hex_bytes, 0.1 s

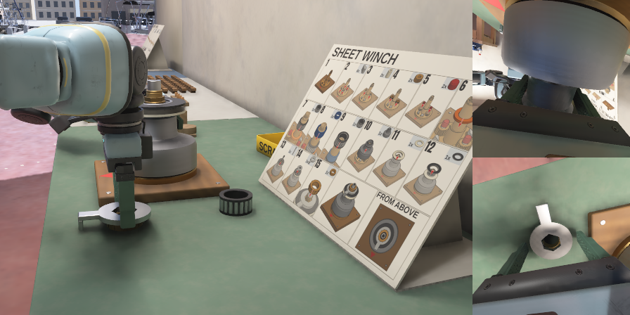R -169 281 702, 0 100 0, -31 0 95, 95. L -150 196 906, 47 20 -86, 88 0 48, 81. Base. Camera 1110, 0 27 96, 100 -1 0

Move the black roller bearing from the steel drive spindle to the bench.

8008017B380080080021C7D48007F78008008005A2800800800
